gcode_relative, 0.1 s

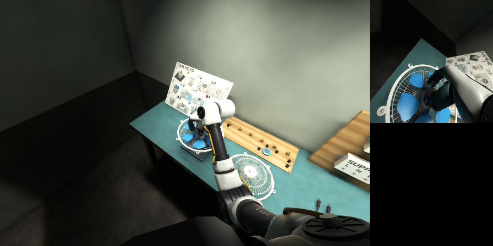R 527 -206 144, 0 -1 -100, 87 49 0, 31, tips 15 23 124, 24 69 125, 6 70 125, -10 40 66, -21 39 59. Base. Head -15 46. Camera 70 -25 708, 67 -18 -72, -26 -97 0

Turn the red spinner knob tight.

G91 G1 X0.4 Y-10.8 Z-0.1 A0.0 B0.0 C0.0 S29.1
